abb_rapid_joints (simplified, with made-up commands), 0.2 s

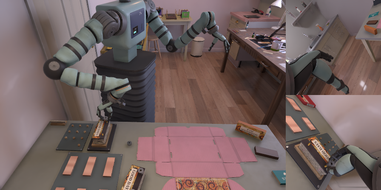R joints -31 64 -16 129 99 -138 -121, 68 -426 914, 0 0 -100, -89 -47 0, 16, tips 13 26 104, 20 54 105, 6 55 105. L joints 37 3 3 104 45 -128 53, 524 184 1116, 0 0 -100, -100 0 0, 81, tips 13 10 103, 18 -89 104, 3 -90 105. Torso joints 401. Base. Camera 525 -971 1519, -34 75 -57, 92 40 -3
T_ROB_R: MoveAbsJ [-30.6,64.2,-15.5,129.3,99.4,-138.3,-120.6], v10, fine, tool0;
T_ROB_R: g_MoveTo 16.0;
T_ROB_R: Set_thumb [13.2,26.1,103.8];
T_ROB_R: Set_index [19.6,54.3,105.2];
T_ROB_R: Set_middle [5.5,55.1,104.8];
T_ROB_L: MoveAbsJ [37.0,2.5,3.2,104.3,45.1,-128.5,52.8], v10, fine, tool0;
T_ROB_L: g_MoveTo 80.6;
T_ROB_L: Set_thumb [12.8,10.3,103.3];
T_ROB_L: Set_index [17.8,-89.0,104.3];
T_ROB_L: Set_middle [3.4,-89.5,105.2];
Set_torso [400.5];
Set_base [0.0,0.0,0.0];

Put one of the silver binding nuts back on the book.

T_ROB_R: MoveAbsJ [-30.3,64.6,-16.5,128.9,98.2,-136.7,-121.1], v20, fine, tool0;
T_ROB_R: g_MoveTo 1.5;
T_ROB_R: Set_thumb [13.7,34.2,101.6];
T_ROB_R: Set_index [19.1,50.3,104.3];
T_ROB_R: Set_middle [5.4,50.8,103.3];
T_ROB_L: MoveAbsJ [36.9,2.5,3.2,104.3,45.1,-128.4,52.8], v10, fine, tool0;
Set_base [0.0,0.1,0.0];
